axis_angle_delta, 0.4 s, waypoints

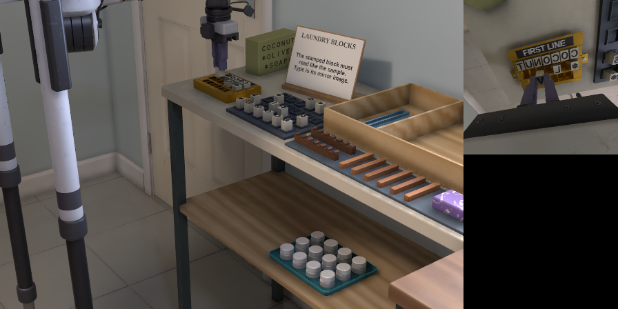R 697 75 71, 0 -1 -100, -8 -100 1, 15. Base. Camera -502 -1459 690, 57 71 -41, 77 -63 -2

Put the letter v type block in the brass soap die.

position: 0.0 0.0 -2.1; rotation: 0.48 -0.62 0.62 0.1; gripper: 0.0
base: 0.0 0.0 0.0
